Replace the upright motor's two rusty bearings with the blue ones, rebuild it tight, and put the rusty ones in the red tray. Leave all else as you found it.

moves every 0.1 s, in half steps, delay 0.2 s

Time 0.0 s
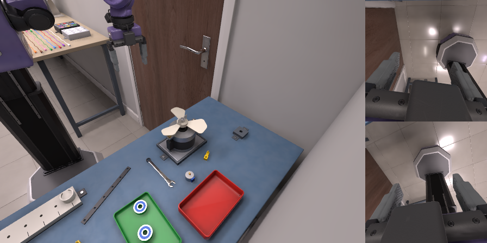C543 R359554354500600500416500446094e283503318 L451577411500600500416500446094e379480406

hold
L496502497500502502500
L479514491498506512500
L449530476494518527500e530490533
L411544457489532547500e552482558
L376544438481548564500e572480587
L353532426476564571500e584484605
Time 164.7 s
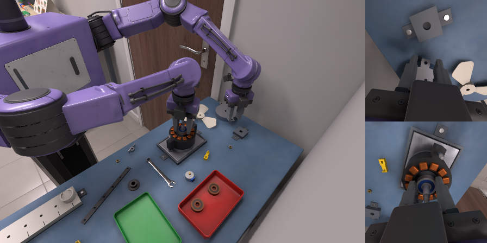C543 R498616369500600500404500528034e440550308 L551627397500600500403500478032e490538444

hold
hold
R500502498500500502511
hold
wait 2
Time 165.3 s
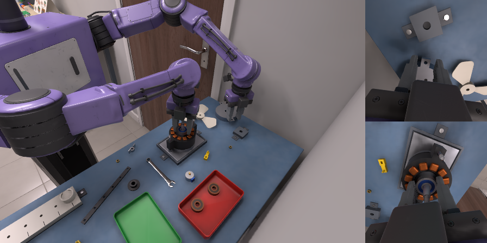C543 R498616368500600500404500528046e440550308 L551627397500600500403500478032e490538444

R500498502 L500500500
R500484502 L500506500
R498466500500498500500 L500514500502498500500
R494426497500486500500 L498526500
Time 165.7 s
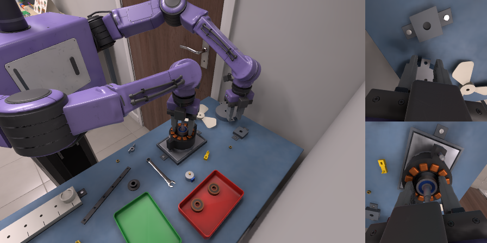C543 R498616368500600500404499528045e440550308 L551627397500600500403500478032e490538444

R483388493500470500500 L498536500
R456368484500456500500 L498532500500500500500
R423370473500446500500 L498522500
R389408460500442500500
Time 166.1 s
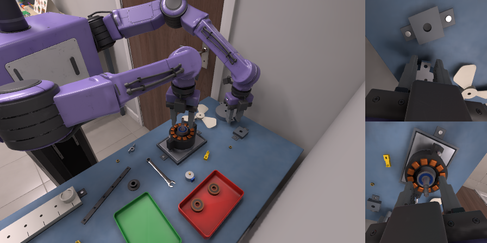C543 R497606368500600500402500521045e440546308 L551631397500600500403500477032e490539443

R360450449500440500500
R345500443500440500500
R341538441500440502500
R345570443500440502500
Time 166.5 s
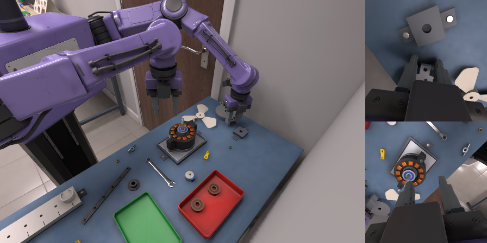C543 R482592363501600500400501492045e434535297 L550633397500600500403500477032e491541443

R352592448500438502500e447540407
R361612452500438502500e453550420
R373626455500438502500e459556433
R394634464500440502500e472556454
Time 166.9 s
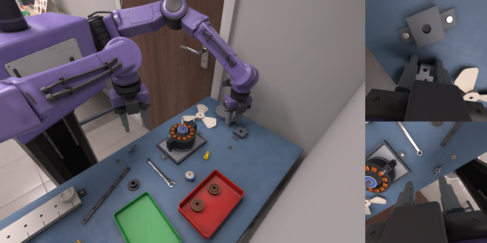C543 R460601354501600500407501462045e425536280 L550633397500600500403500477032e491541443

R417638472500446502500e484558469
R446618484500460502500
R469590491
R486554498500488500500
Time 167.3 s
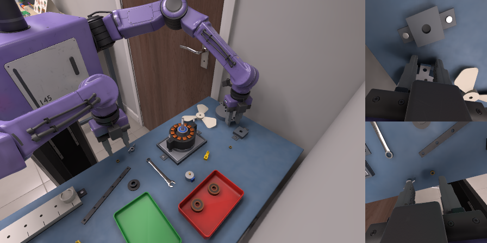C543 R445621349500600500423500437045e420545272 L550632397500600500403500477032e491540443

R494528499
hold
hold
hold
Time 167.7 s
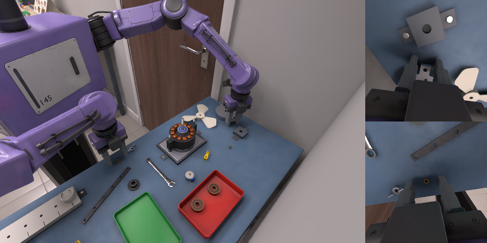C543 R442630348500600500428500431045e420550271 L550633397500600500403500477032e491540443

hold
R500500500500500500475 L500500500500500500468
hold
hold
hold
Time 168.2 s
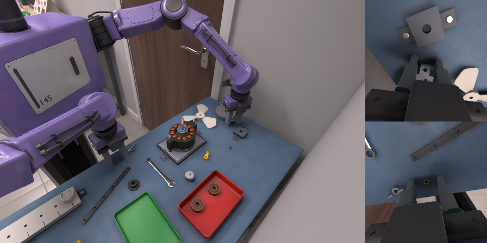C543 R442630348500600500428500431024e420550271 L550633397500600500403500477026e491540443

R500502500 L500494500
R498510502 L500482500
R498518502 L491458495500508500500
R498524502 L470424482500522500500
R498524500 L443398463500538500500e478440527
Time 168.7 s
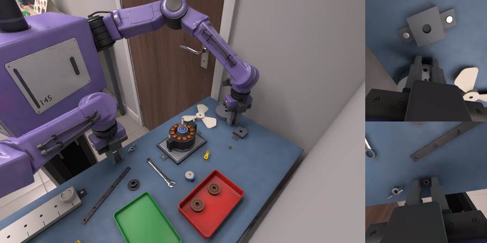C543 R442631348500600500428500431020e420550271 L551632397500600500403500477017e491540443

L413386445502550500500e471432530
R498510500 L391388432502558500500e468430526
L374394423502562500500e467432517
L364404418502564502500
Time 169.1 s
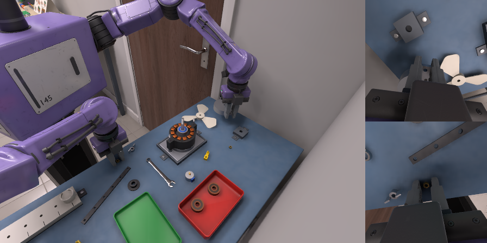C543 R442634348500600500428500431020e421552272 L543618392500600500400500494017e488533446

L359412415502564502500
L355418412502564502500
L351424410500564500500e477452478
L349432410500564500500e478458471
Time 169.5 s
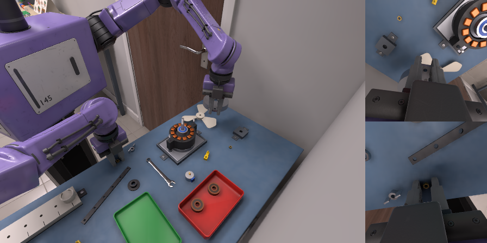C543 R442634348500600500428500431020e421552272 L524604380500600500403500525017e483523448

L348440407500564500500e482462459
L355458412500560502500e485468451
L372480423502554502500e492480446
L399512441502544502500
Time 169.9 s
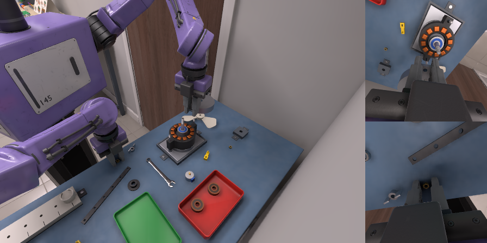C543 R442634348500600500428500431020e421552272 L502594367501600500416501555017e480516445

L437546463
L466570481
L487580492
L494570499
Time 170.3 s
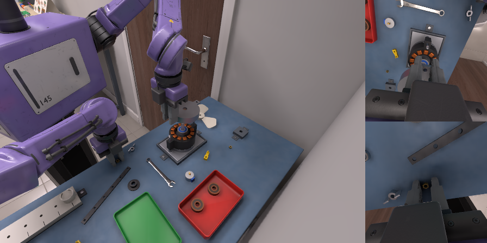C543 R442634348500600500428500431020e421552272 L488596358500600500430500571017e479514438

L498546500
hold
hold
hold
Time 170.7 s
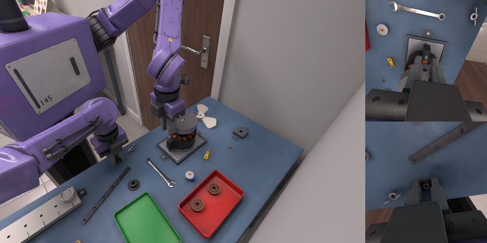C543 R442634348500600500428500431020e421552272 L487606357499600500431499572017e481518434

hold
L500500500500500498500
L500504500503500496500
L500508502505500493500
L500512502508502489500
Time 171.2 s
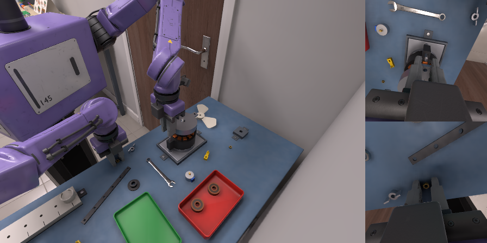C543 R442634348500600500428500431020e421552272 L487607357500600500431500572017e482518434

L500514502507502491500
L498514502
L500514502e505508493
L498516502
